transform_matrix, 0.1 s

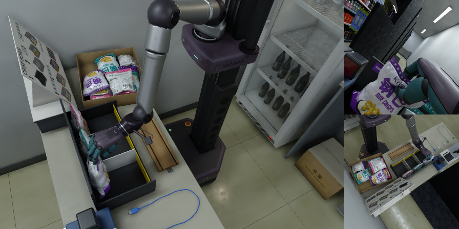R 669 327 1036, 56 14 -82, 80 18 57, 5, tips 16 35 124, 21 55 125, 4 54 125, -13 51 122, -27 52 110. Base. Camera 683 838 1896, -32 -55 -77, -90 42 8
matrix: -0.224 0.800 0.557 0.669 0.975 0.178 0.136 0.327 0.010 0.573 -0.819 1.036; gripper: 0.005; thumb: 0.016 0.035 0.124; index: 0.021 0.055 0.125; middle: 0.004 0.054 0.125; ring: -0.013 0.051 0.122; little: -0.027 0.052 0.110
base: 0.000 0.000 0.000

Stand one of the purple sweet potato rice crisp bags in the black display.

matrix: -0.224 0.797 0.560 0.669 0.969 0.245 0.038 0.344 -0.108 0.551 -0.827 1.005; gripper: 0.000; thumb: 0.016 0.040 0.122; index: 0.021 0.052 0.124; middle: 0.004 0.053 0.125; ring: -0.013 0.050 0.121
